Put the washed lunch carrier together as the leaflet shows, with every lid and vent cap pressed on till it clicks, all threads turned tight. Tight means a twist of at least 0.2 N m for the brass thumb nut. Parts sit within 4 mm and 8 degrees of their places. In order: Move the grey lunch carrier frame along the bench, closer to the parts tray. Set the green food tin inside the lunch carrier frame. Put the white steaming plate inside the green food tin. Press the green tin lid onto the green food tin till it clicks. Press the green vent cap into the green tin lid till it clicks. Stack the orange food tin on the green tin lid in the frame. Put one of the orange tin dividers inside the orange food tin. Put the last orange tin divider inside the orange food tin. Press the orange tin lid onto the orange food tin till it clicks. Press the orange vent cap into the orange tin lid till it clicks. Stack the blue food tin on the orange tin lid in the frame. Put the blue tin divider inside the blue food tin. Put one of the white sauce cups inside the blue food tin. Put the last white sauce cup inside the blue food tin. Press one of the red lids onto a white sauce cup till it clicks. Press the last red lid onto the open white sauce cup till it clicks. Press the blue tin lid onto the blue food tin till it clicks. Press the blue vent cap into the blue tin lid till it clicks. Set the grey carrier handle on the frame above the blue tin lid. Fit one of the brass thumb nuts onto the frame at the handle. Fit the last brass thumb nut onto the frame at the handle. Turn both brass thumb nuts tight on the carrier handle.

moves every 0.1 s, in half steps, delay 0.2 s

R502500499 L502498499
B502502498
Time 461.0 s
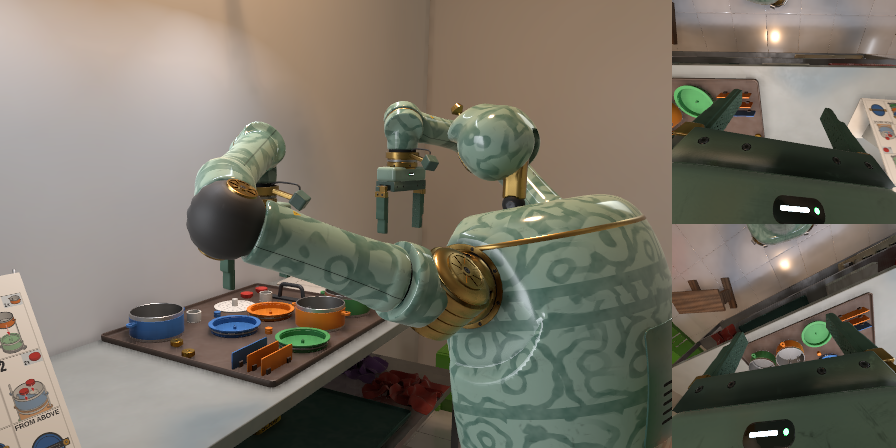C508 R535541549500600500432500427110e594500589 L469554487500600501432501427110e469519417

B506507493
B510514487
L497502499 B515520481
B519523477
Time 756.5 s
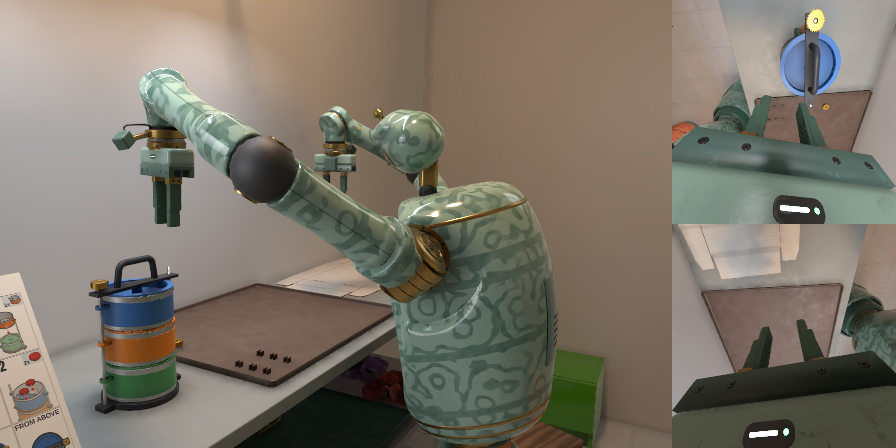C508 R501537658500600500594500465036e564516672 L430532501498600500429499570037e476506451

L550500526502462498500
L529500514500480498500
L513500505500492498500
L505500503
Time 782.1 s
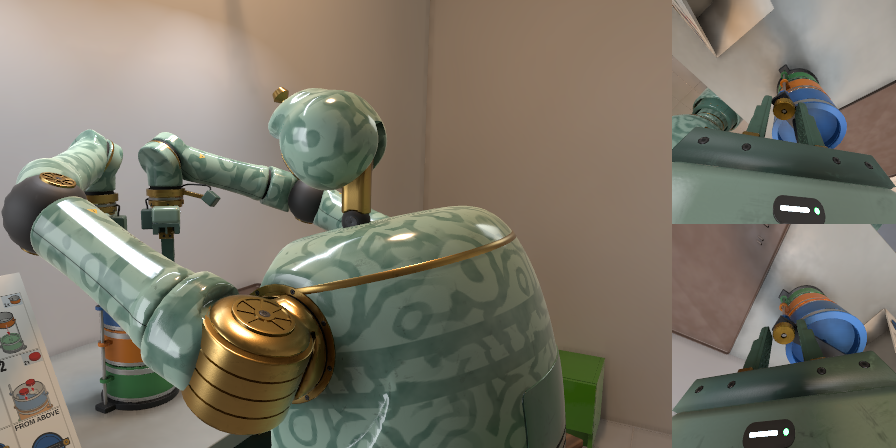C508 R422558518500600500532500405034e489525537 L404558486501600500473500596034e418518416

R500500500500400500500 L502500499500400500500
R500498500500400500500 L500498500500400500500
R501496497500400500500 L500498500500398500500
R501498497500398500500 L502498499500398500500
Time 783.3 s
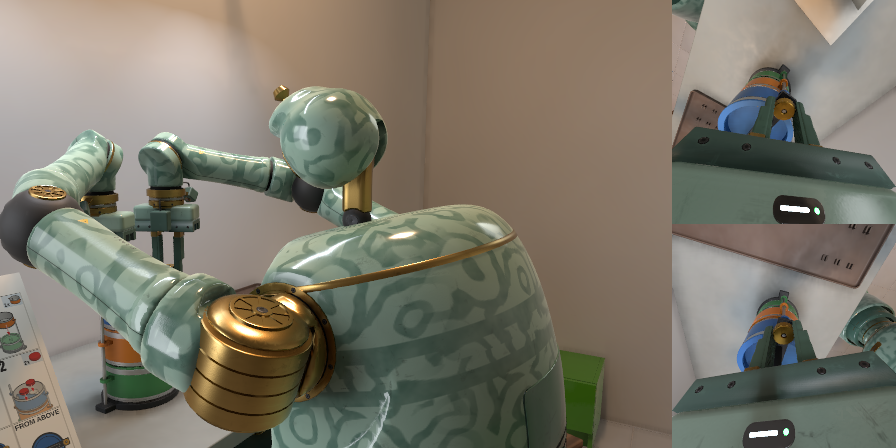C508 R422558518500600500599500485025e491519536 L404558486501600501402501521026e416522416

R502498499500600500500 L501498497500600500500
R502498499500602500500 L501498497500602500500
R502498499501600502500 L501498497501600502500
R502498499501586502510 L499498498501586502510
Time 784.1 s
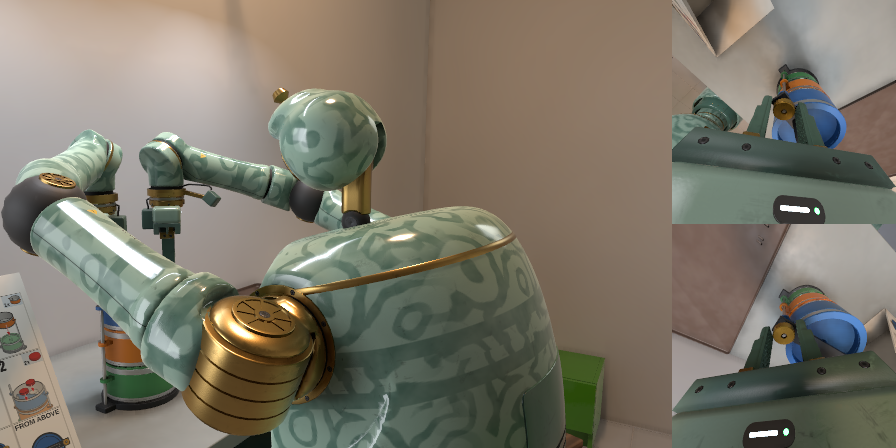C508 R423558518500600500532500405034e489524537 L404558486502600501473500596034e418518416

R502498499500398500500 L502500499500400500500
R502498499500398500500 L500500500498398501500
R502500499500400500500 L502500499498400501500
R502498499500400500500 L502498499500400500500
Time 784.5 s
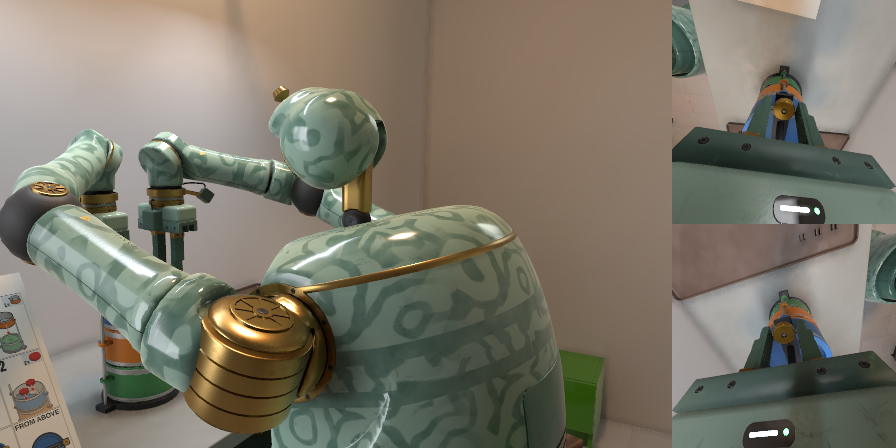C508 R422558518500600500589500454034e490521536 L404558486501600501414501551034e416521416

R502498499500400500500 L502498499500400500500
R501498497500414500484 L502498499500412500484
R502498499500486500500 L502500499500486500500
R500500500500560500500 L502500499500562500500
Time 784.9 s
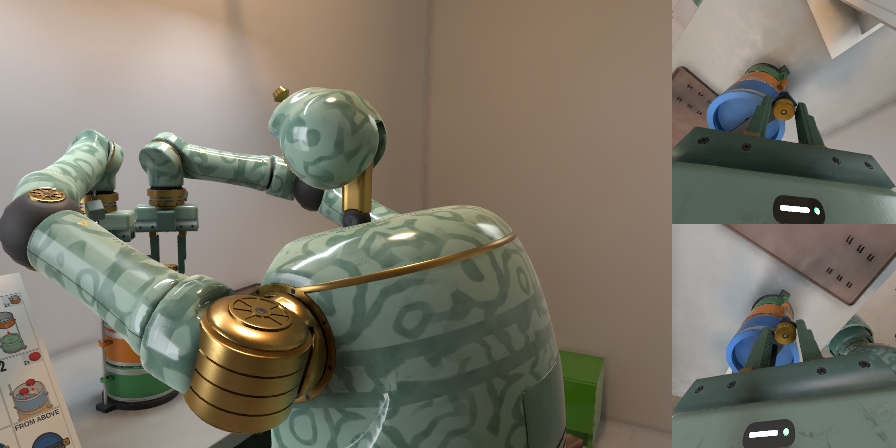C508 R423558518500600500596500527034e491518536 L404558486501600501402501478029e416522417

R499500498500594500500e494516502 L502498499500594500500
R499498498500602500500 L501498497500602500500
R501498497500604500492 L502498499500602500490
R501498497500604500500 L502498499500600500500
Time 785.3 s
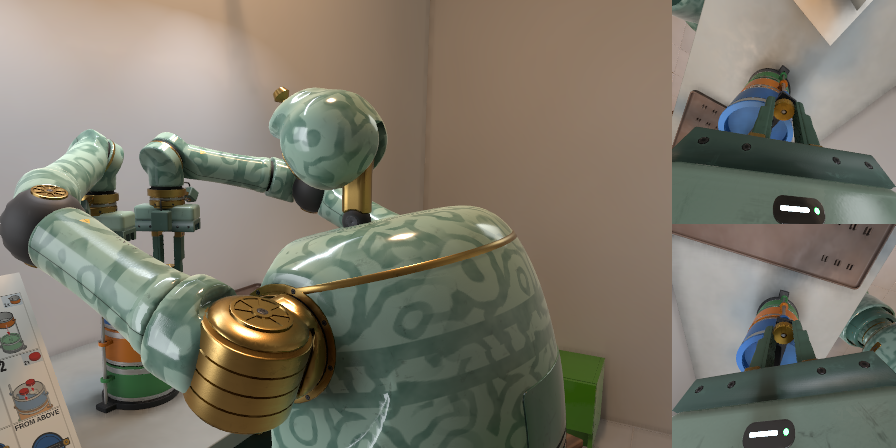C508 R423558518500600500599500486024e491519536 L404558486501600501402501520025e416522417

R501498497500600500500 L501498497500600500500
R501498497500600500500 L503498497500600500500
R501498497502602499500 L503498497500602500500
R501500497502594499500 L503498497500594500500
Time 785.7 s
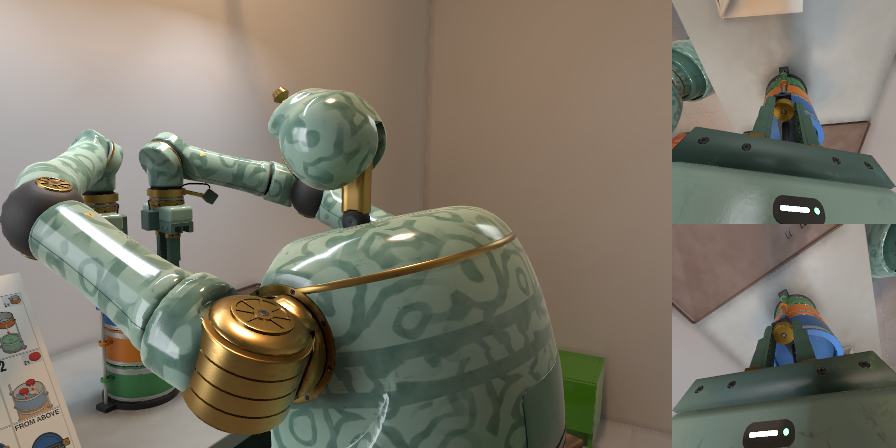C508 R422558518500600500560500420024e490522537 L404558486501600501444500583025e417519416

R501500497500558500500 L504498499500558500500
R501500497500520500500
hold
hold
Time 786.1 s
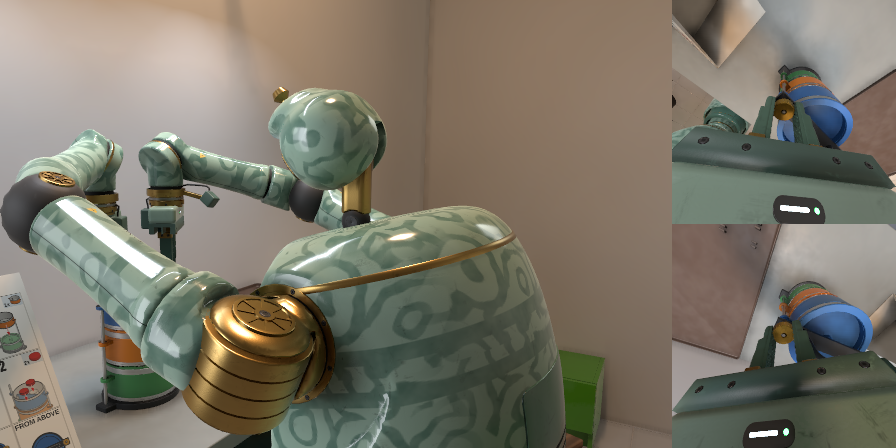C508 R422558518500600500510500401024e489524537 L404558486501600501495499600025e418518416

L501498497500500500500
hold
hold
hold
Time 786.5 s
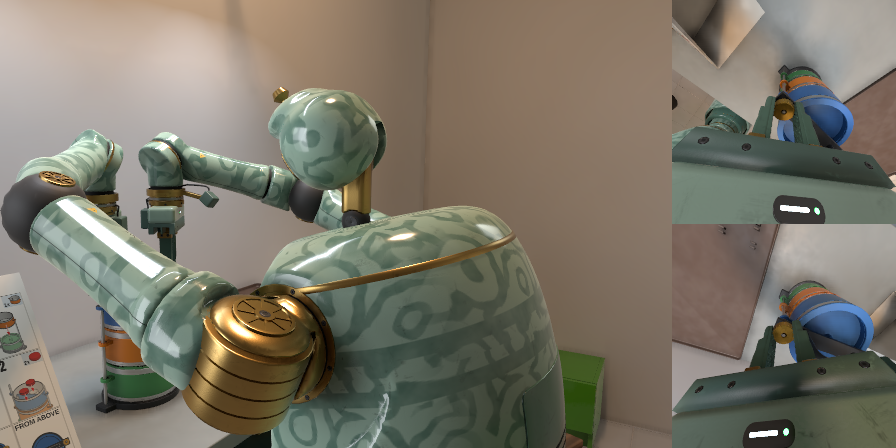C508 R422558518500600500509500400024e489524537 L404558486501600501496499600025e418518416

hold
hold
hold
hold
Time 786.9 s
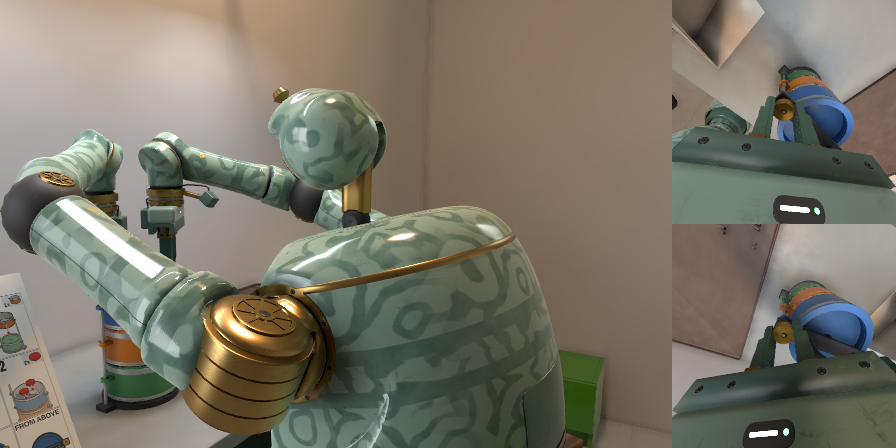C508 R422558518500600500509500400024e489524537 L404558486501600501496499600025e418518416

hold
hold
R503500497500456500510 L504498499500458500510
R503500497500414500500 L504498499499414498509
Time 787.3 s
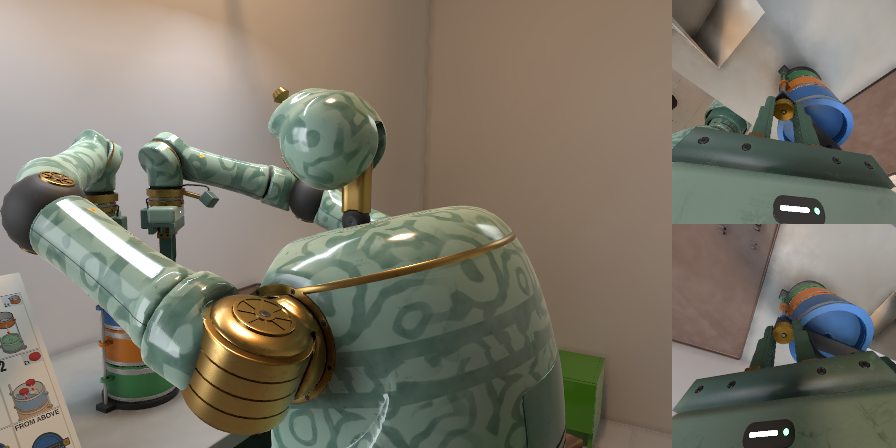C508 R422558518500600500509500400024e489524537 L404558486501600501495499600025e418518416

R501498497500400500500 L501498497499400498500e495516504
R502498499500398500500 L500500500500400500500
R501498502500398500500 L500500500500400500500
R503498501500400500500 L502498499500402500500
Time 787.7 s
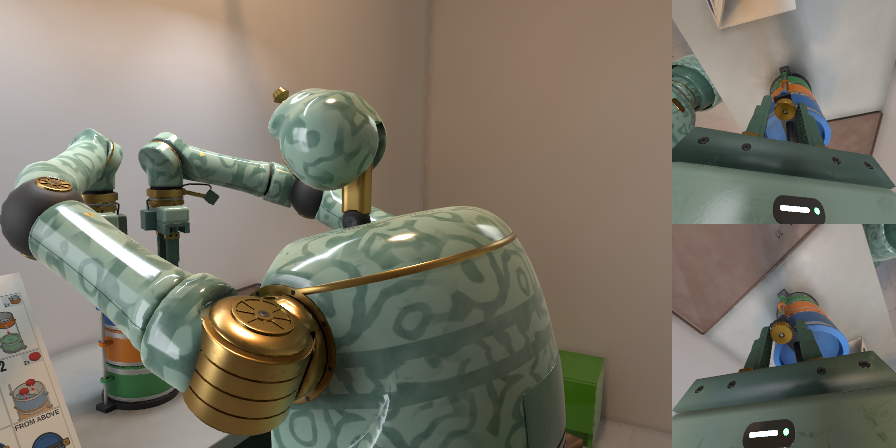C508 R422558517500600500565500424034e490522536 L404558486501600501439500579034e417519416

R502498499500400500500 L502500499500398500500
R500500500500400500500 L502500499500400500500
R500498500500398500500 L502498499500400500500
R501498497500412500484 L502498499499412498484
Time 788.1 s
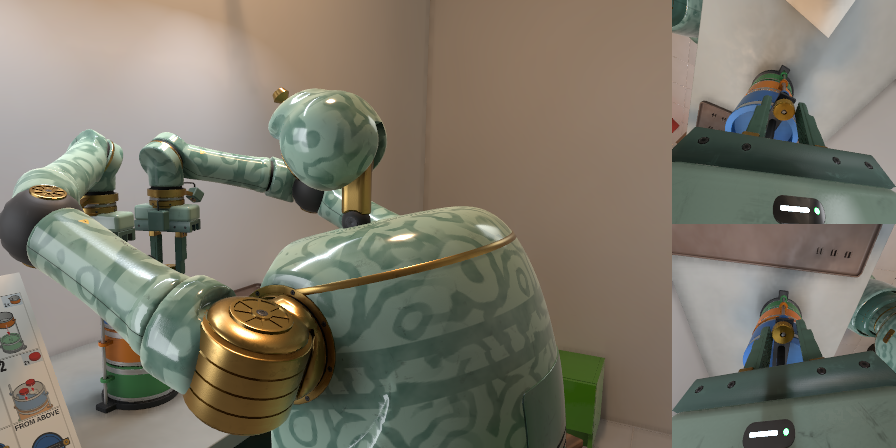C508 R423558518500600500599500490034e491519536 L404558486501600501401501515034e416522416

R501498497500486500500e496504501 L501500497499484498500
R502500499500560500500 L500500500500560500500
R502500499500596500500 L500500500501596502500
R502498499500602500500 L502500499501602502500
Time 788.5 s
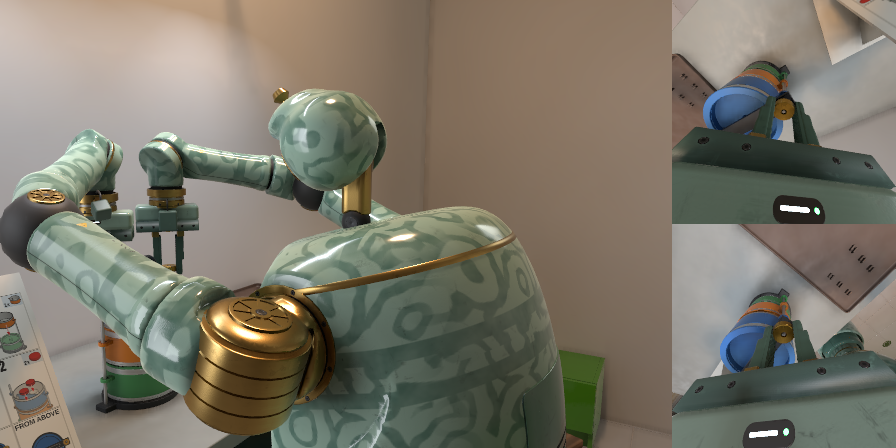C508 R423558518500600500597500523025e491518536 L404558486502600501402502483025e416523417

R502498499502602499500 L502500499500602500492
R502498499502602499490 L501500497500600500500
R502498499500602500500 L501498497501600502500
R502500499501600502500 L502498499501600502500
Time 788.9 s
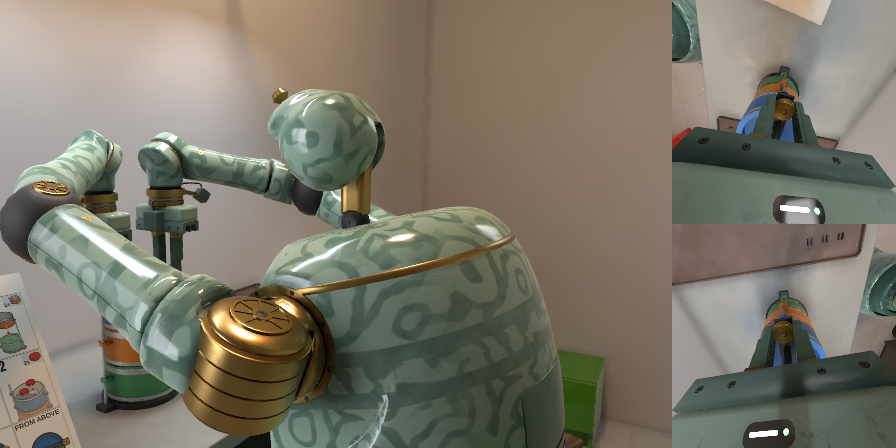C508 R422558518500600500586500449025e490521536 L404558486501600501417501556024e417520416

R502500499501600502500 L502498499500600500500
R503500497500586500510 L501500497500586500510
R503500497500514500509 L501498497500516500500
R501498497500438500500 L501498497500440500500
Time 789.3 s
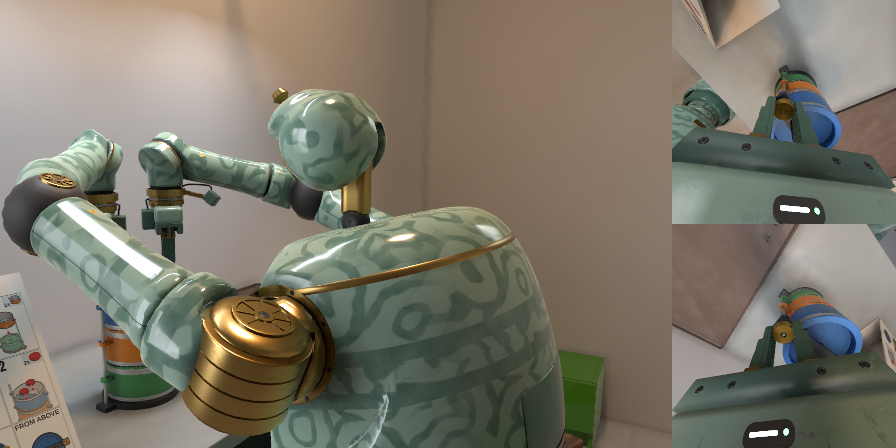C508 R422558518500600500527500404025e489523537 L404558486501600501478500597024e418518416

R500498500500406500500 L502498499500404500500
R500498500500400500500 L502500499500398500500e494516500
R502500499500400500500e504494500 L502498499500400500500
R502498499500398500500 L502498499500400500500
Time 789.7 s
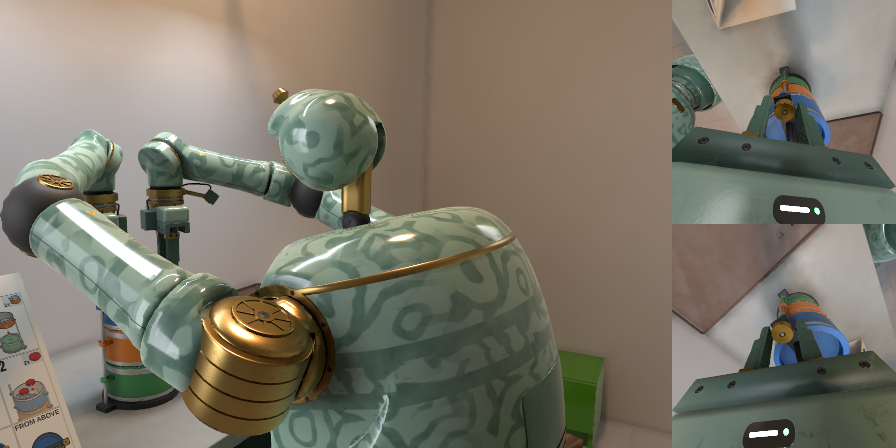C508 R422558518500600500564500424034e490522536 L404558486501600501439500580034e417518416

R502500499499400498500 L502500499500400500500
R502498499499400498500 L500500500500400500500
R500498500500400500500 L500498500500400500500
R501498497498414501490 L502498499500414500484
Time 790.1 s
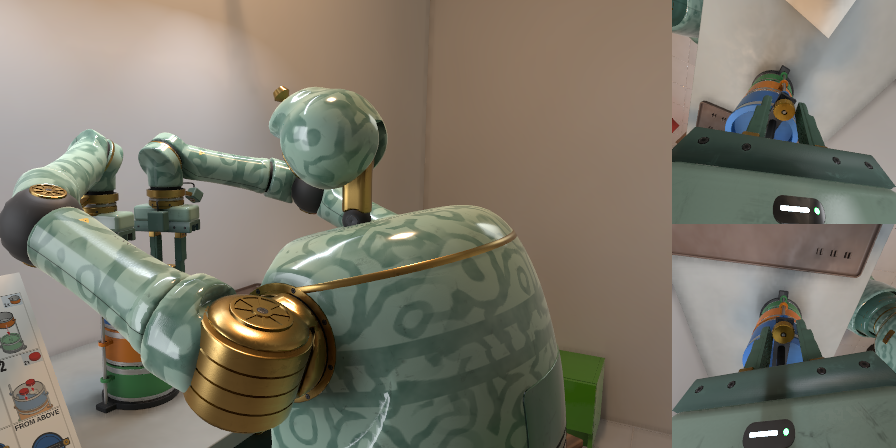C508 R423559518501600500600499490035e490520536 L404558486501600501401501515034e416521416

R502498495500484500490 L503500497500486500500
R504500494500558500490 L501500497500560500500
R500500489498592501490 L503498501500596500500
R496502491498602501490 L503498501500604500492
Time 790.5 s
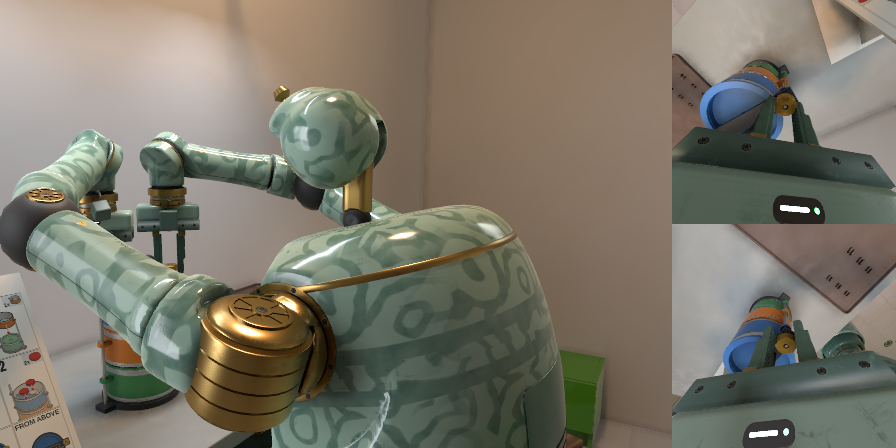C508 R423558519500600501598500522028e491518536 L404558486501600501402501482024e416523416

R494500485499604503500 L508498503502606499500
R495500483499598503500 L509498505502600499500
R499500496499464498500 L500498500500464500500
R494502496497424499500
